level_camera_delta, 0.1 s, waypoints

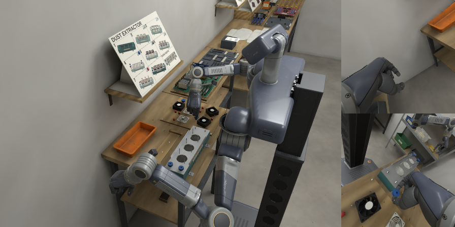R 134 971 1287, 0 100 1, -12 1 -99, 10, tips 15 28 124, 15 63 125, 7 44 64, -10 41 57, -22 41 52. L -184 910 724, 0 100 -1, 89 -1 -45, 11, tips 15 -29 125, 15 -65 126, 7 -44 74, -10 -40 66, -21 -39 60. Base. Camera 1064, -1 59 80, 100 1 0

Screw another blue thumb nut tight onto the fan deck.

R495500450499482501490t502514496i502488496m500500499r500501499l500500500 L500500500501500501499t501500500i500500500m500500500r500499499l501500500 B500500500
